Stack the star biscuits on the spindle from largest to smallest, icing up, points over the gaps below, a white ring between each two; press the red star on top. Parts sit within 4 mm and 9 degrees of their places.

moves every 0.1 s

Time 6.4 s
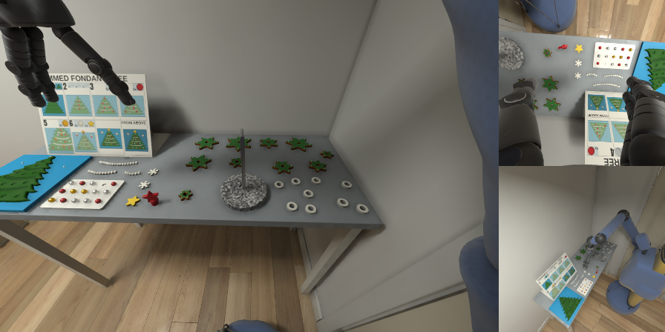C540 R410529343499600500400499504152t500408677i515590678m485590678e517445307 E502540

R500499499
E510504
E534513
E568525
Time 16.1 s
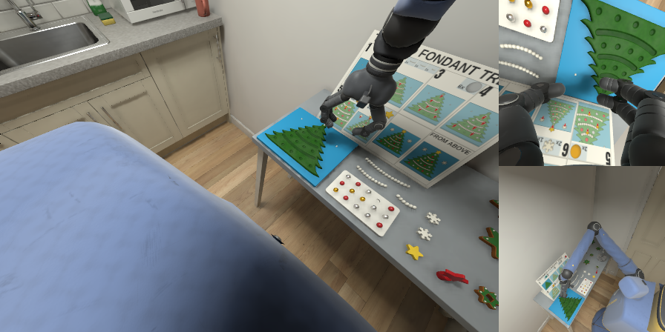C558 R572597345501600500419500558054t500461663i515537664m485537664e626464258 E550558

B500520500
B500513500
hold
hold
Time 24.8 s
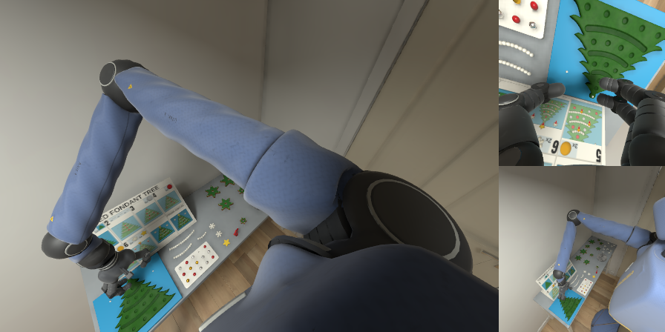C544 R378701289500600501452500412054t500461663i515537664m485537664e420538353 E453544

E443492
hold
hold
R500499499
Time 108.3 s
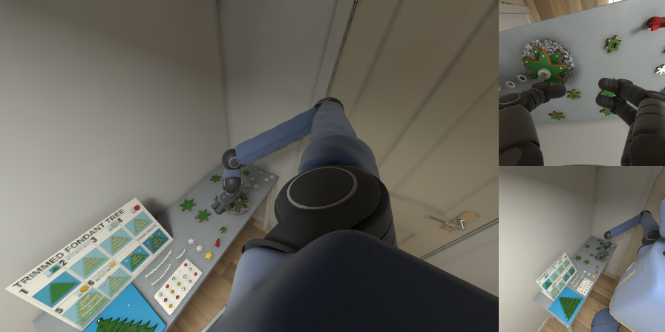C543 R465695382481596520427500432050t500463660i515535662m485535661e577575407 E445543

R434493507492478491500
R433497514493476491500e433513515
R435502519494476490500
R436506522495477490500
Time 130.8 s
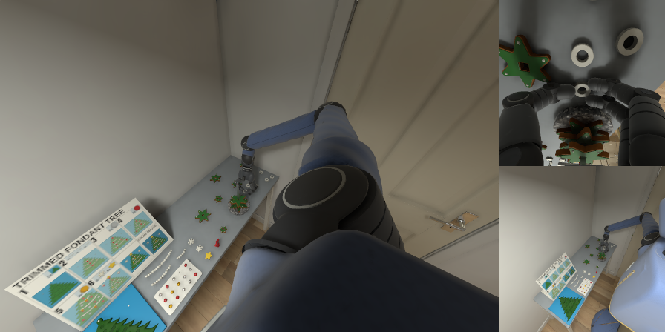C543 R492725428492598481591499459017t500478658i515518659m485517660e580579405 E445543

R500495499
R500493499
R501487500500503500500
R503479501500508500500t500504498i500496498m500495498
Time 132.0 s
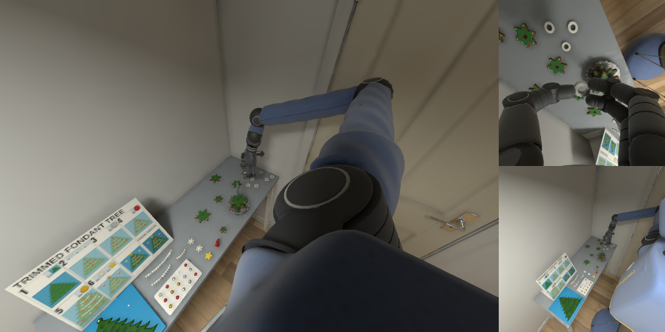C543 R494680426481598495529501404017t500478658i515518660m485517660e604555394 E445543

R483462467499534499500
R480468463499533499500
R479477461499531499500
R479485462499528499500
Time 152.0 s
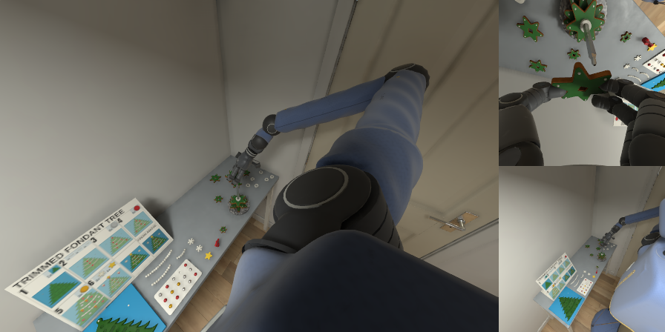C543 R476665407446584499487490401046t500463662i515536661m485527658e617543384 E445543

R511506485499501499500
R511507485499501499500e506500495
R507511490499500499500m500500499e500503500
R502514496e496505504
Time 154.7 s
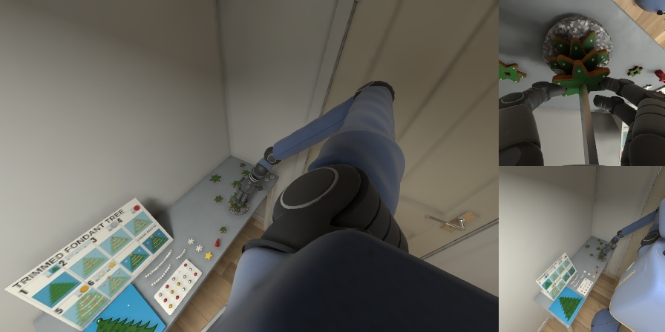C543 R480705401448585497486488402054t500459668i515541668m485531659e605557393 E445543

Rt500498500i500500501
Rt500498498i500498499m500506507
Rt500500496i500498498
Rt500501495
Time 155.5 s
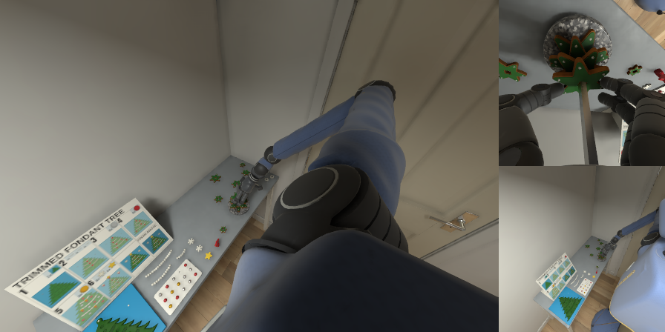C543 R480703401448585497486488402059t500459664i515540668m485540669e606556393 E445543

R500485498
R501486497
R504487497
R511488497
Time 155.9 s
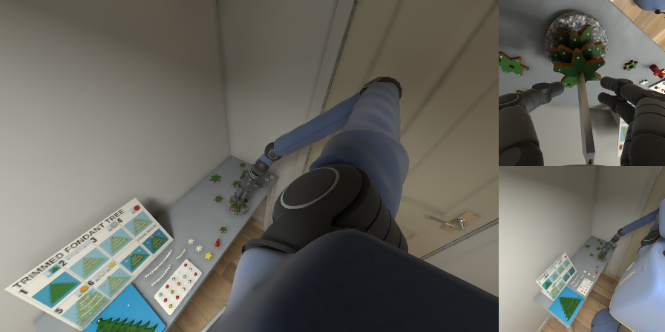C543 R481698401448585497486488402059t500458667i515540668m485540669e608553391 E445543

R527491494
R542495494500501500500e520477483
R546499504500504498500e519481483
R541503517501508495500
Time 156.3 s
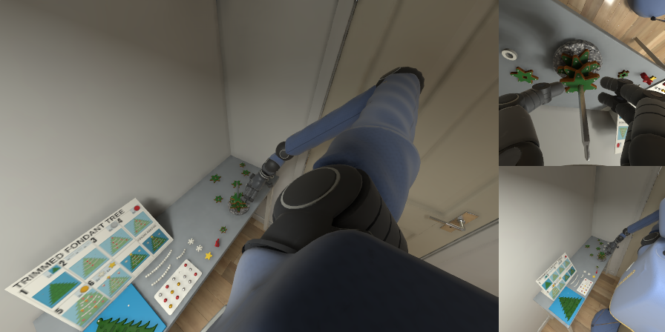C543 R496696401449586499483488402059t500459667i515540668m485540669e616544385 E445543

R530506535501514490500
R518507550500520486500
R511509559499523485500
R509513561499523484500
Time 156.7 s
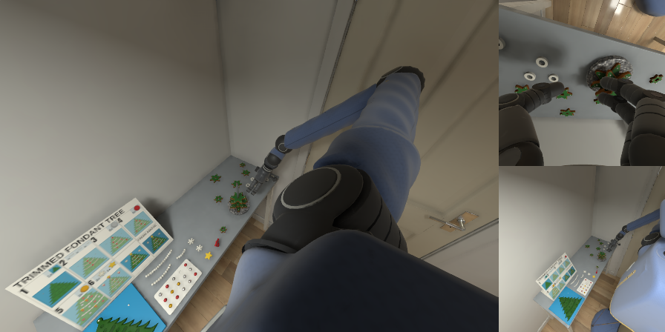C543 R506699417462592508461492408059t500459667i515540668m485540669e614546386 E445543

R510517555498520486500
R510519544498516488500
R508517526499510492500
R504513512500505496500
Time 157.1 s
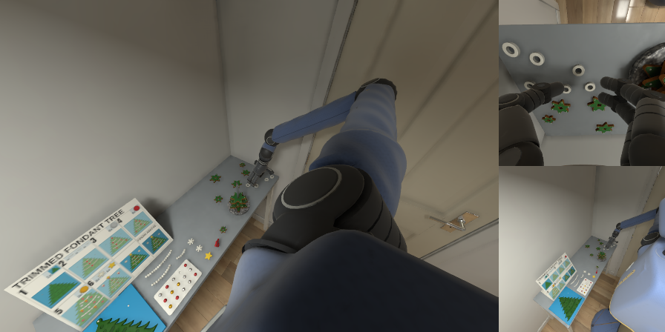C543 R512708439482598512436498423059t500459667i515540668m485540669e606556393 E445543

R502507503
hold
hold
hold
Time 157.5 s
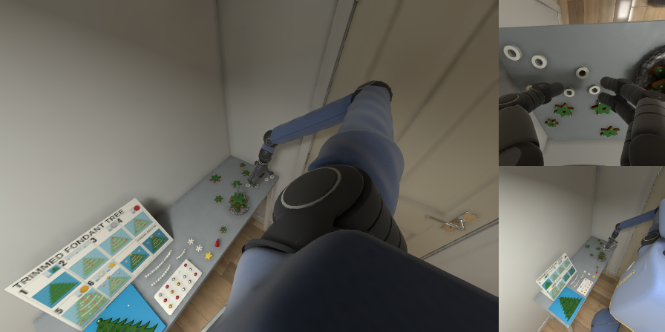C543 R512710440484598513435499424059t500459667i515540668m485540669e604557394 E445543

hold
R500507499t500506495i500492492m500492492
R501517499t500513492i500488492m500488492
R501527499t500511493i500494496m500493496
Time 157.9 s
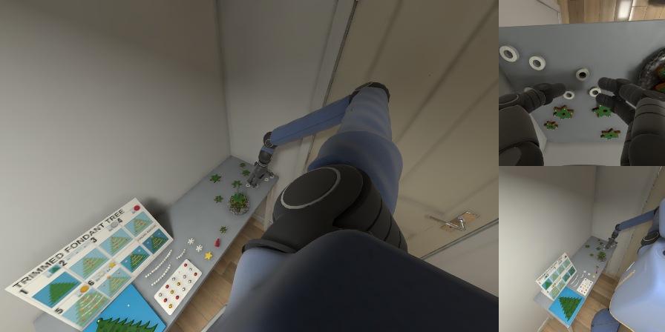C543 R512713441484598513435499424046t500464663i515533662m485533663e603559395 E445543

R501530499501500500500t500499500i500503502m500503502
R501525499t500493502i500497499m500497499
R501517499t500502498i500500497m500500497
R501507498t500503497i500499497
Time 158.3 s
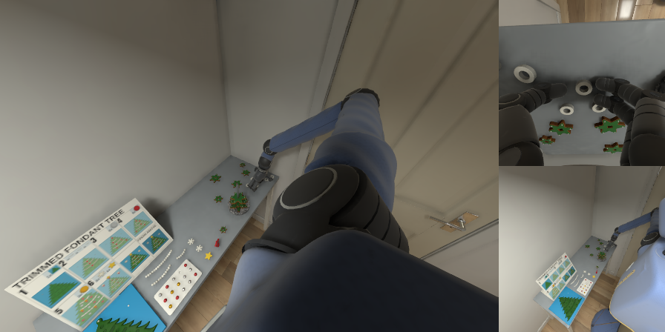C543 R513724441484598513435500424045t500464662i515531661m485531662e599564397 E445543

Rt500503498i500497500m500497499
Rt500503500m500497500
Rt500504499i500501501m500498499
Rt500505499i500500501m500498499
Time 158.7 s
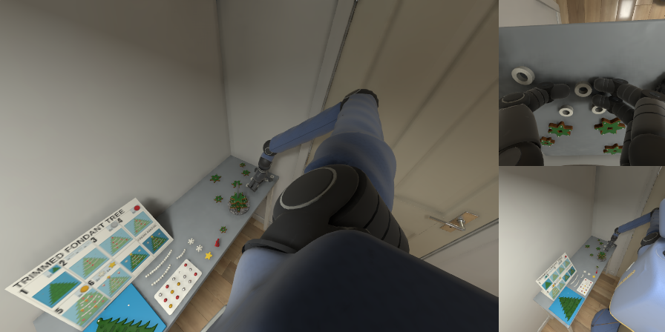C543 R513725441484598513435500424035t500470659i515528658m485528660e599565397 E445543

Rt500505498i500499500m500498498
R501500499m500498499
Rt500503499i500498501
Ri500498501m500498500
hold
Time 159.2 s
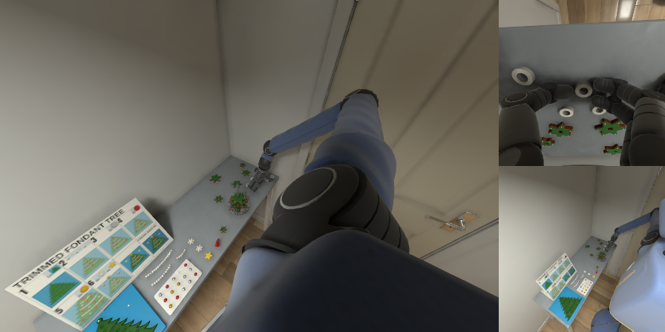C543 R513725441484598513435500424028t500476657i515526657m485526659e599565397 E445543

Rt500502500i500498501m500498500
Rm500498500
Rt500502500i500498501
Rt500502500m500498500
Ri500498501
Rm500498500
Rt500502499i500498501m500498500
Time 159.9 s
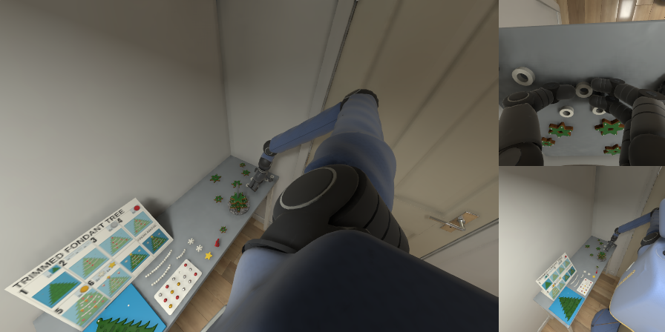C543 R513725441484598513435500424021t500479657i515523657m485522658e599565397 E445543

hold
Rt500502500m500498500
Ri500499501
Rt500502500i500498501
Rm500498500
hold
Ri500498501
Rt500502499m500498499
hold
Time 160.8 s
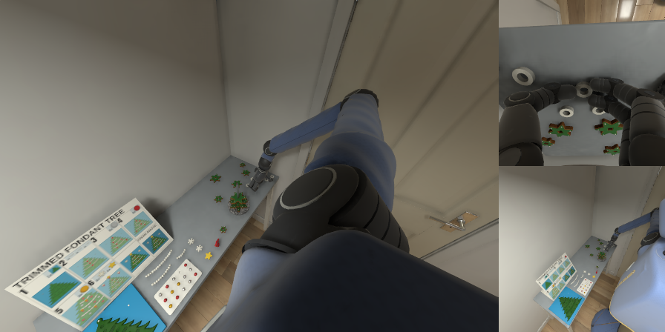C543 R513725441484598513435500424018t500480657i515521658m485521659e599565397 E445543

Rt500503499i500498501
R500499499
R500498499m500497499
R500497499
R500495499i500497500
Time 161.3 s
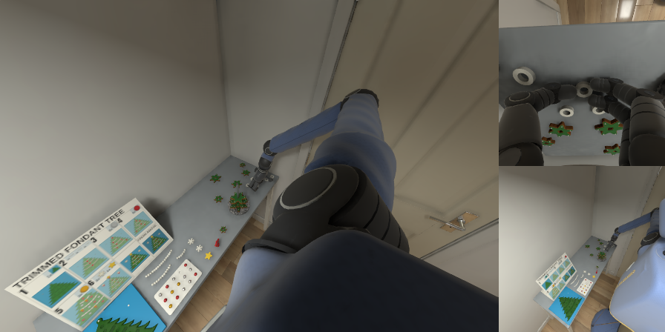C543 R513725441484598513435500424018t500481657i515521658m485521659e599564397 E445543

R500493499
R500488498t500501500i500498500m500498500
R499481496
R498468492
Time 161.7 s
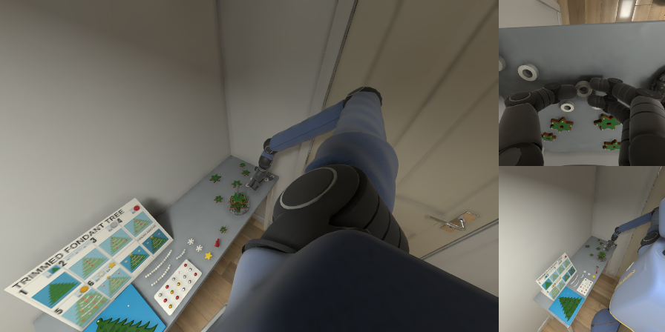C543 R513721440484598514435500424017t500481657i515521659m485520660e601562396 E445543

R497457488t500502499i500497499
R493446483t500503499m500498499
R490441478
R486440475499502499500t500504499i500496498m500497499e515485490
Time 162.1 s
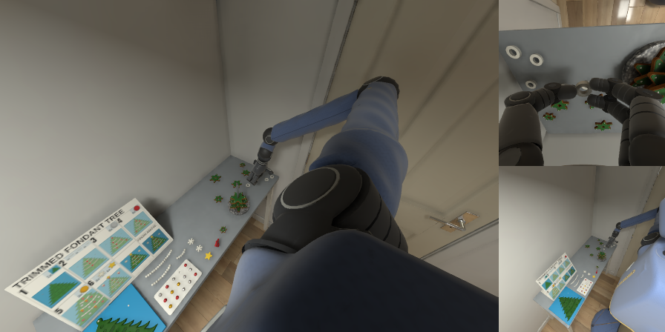C543 R510700434484598514435500424017t500481658i515521660m485520660e608552391 E445543

R482442473499505499500
R476442469499507499500
R473447467499508499500t500504498
R468455464499509499500
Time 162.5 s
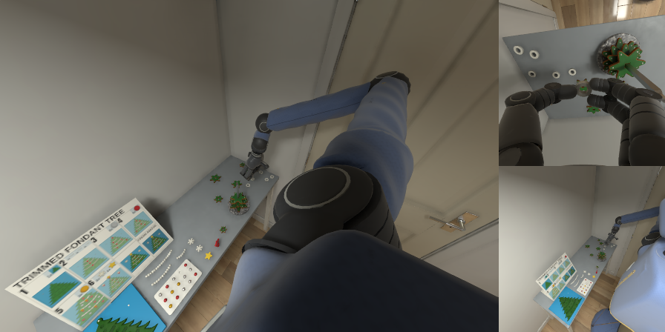C543 R502679424485598515430500429017t500481658i515521659m485520660e610549389 E445543

R464461462498510498500
R464473463498510498500
R465485467499509499500
R474494474499506499500
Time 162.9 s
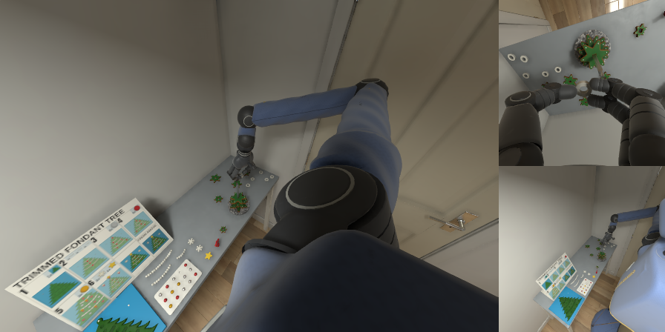C543 R486665408488598516419500441017t500481658i515521659m485520660e600557397 E445543

R484498482499503499500
R493499490t500503498m500498499
Rt500502499
hold
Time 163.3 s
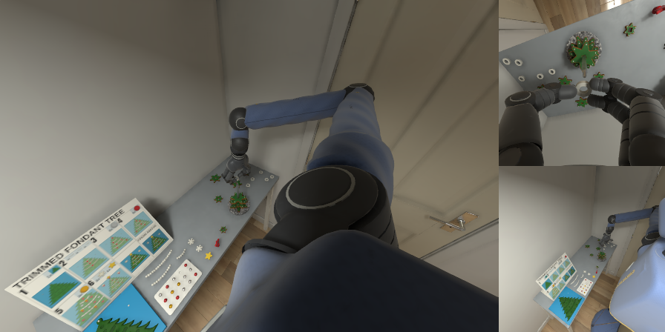C543 R482665403490598515418500443017t500481658i515521659m485520660e595561400 E445543

hold
R502502494t500503498
R504506491t500505497i500495497m500497499
R504510492t500506497m500496499
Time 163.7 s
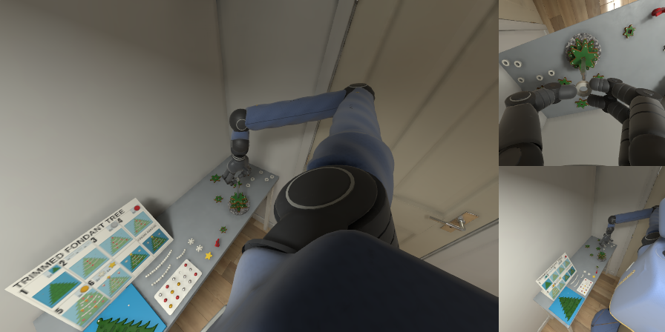C543 R483666402490598515418500443017t500481658i515520659m485520660e595561400 E445543

R502514496i500494497
R501517498
R500517499
R500517498
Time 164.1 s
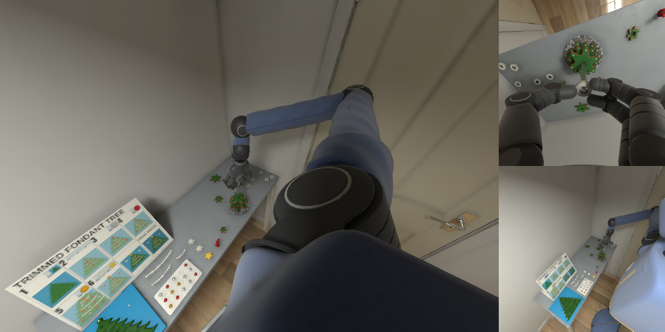C543 R483674401490598515418500443017t500481658i515520659m485520660e594562400 E445543

R500518498501500501500
R500523498504500503500
R501529497507500505500
R501535497508500506500
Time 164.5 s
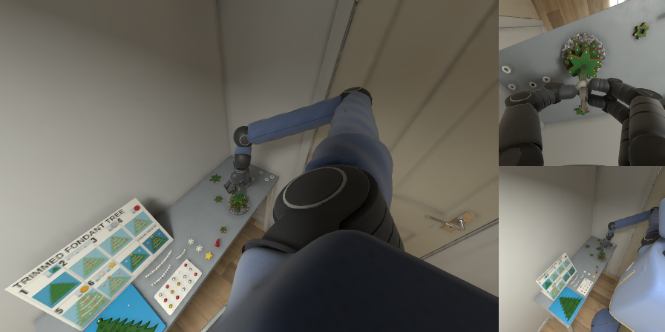C543 R483683401488597519418500443017t500481658i515520659m485520660e595564400 E445543

R501538497507500505500t500507497m500495498
R501534498t500508496i500493496
R500527498502500502500i500492496m500494497
R500519498
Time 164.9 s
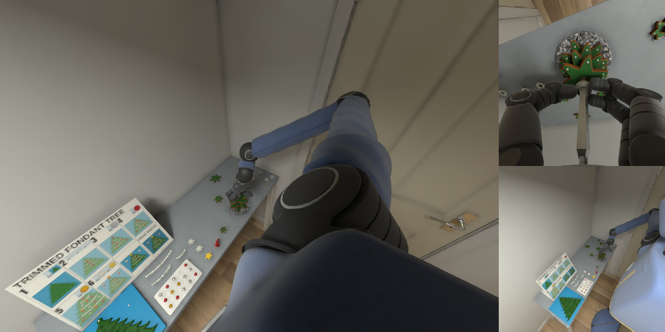C543 R483698401483595526418501443017t500481658i515520659m485520660e594568400 E445543

R500512498
R500504498t500507496i500493497m500495497
Rt500506497i500494498m500496498
Ri500495498
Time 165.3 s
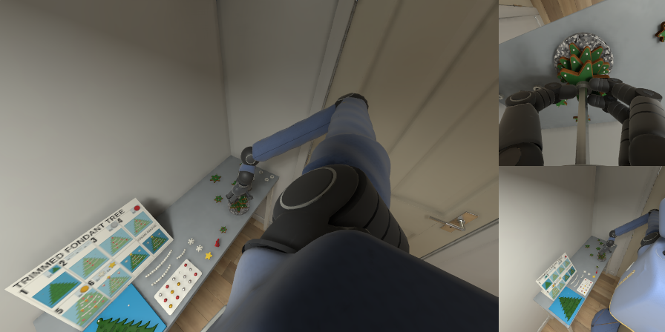C543 R483703401482595527418501443017t500481658i515520659m485520661e594569400 E445543

R500499499
hold
Rt500504497i500496498m500496498
R500496499t500501499i500499499m500499499
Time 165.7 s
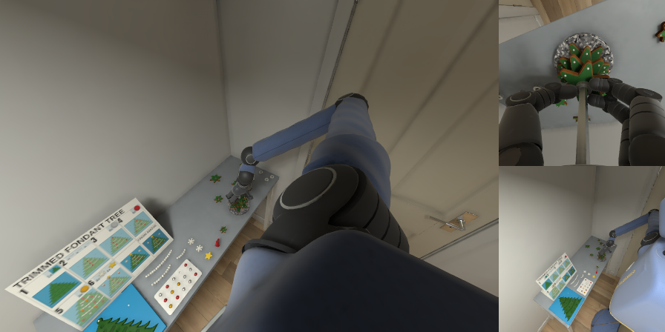C543 R483703401482595527418500443017t500481658i515520659m485520661e594569400 E445543

R500492499t500499500i500501500m500501500
R500488498t500498500i500502500m500503500
R500485498t500496500i500504500m500504500
R497483500500498500500t500489501i500510501m500509500
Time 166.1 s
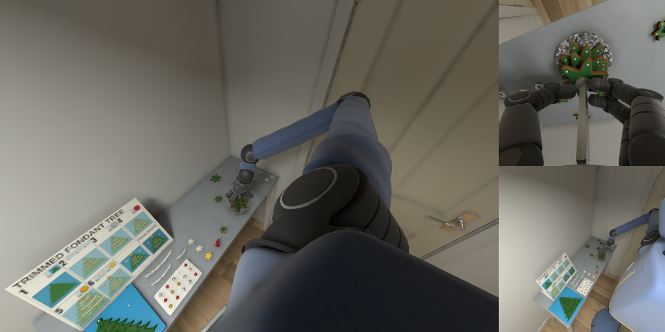C543 R483700401482595527418500443019t500480658i515521659m485522661e595567399 E445543

R494483503499495499500t500486501i500512501m500511500
R485479511497490498500i500509501
R474474521497485497500t500494500
R465476534496480495500e479506511
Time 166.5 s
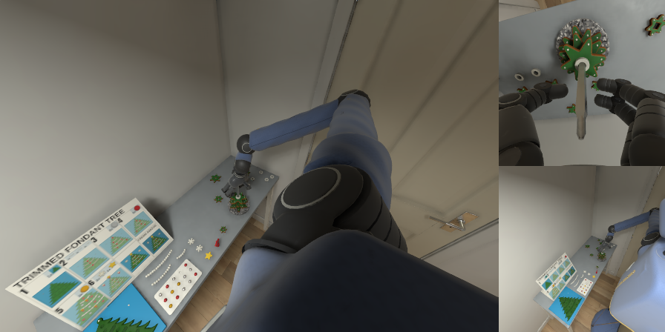C543 R477690406481596521427500432044t500466659i515532660m485533661e593567400 E445543

R461484543495476494500
R460495552495472493500
R465508554496471492500
R470519553498472493500
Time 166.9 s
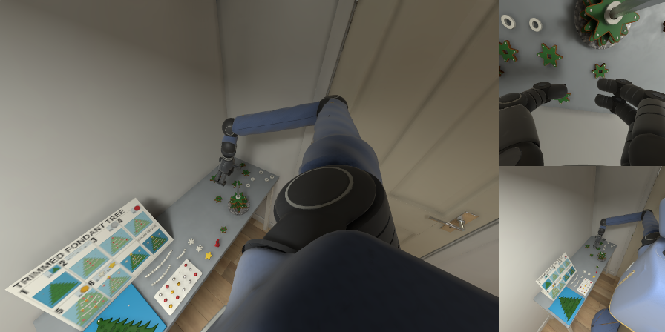C543 R462689427485599507458500409046t500465659i515533660m485533661e577574407 E445543

R473524552499473493500e445523514
R475527551500475493500
R474528549501477493500
R477529542501480494500
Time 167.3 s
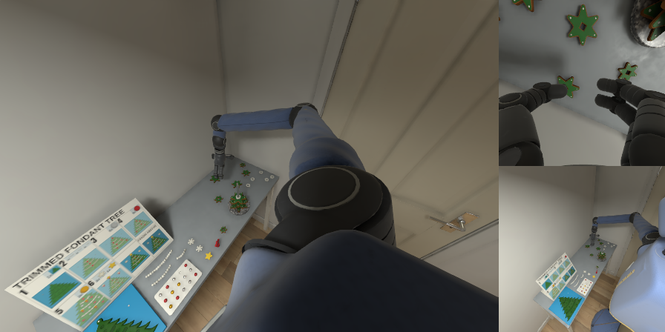C543 R452699446493600499490498400046t500465659i515533660m485533661e553584412 E445543

R479527534502484495500
R487522521503489496500
R494514510503493497500
R500507502
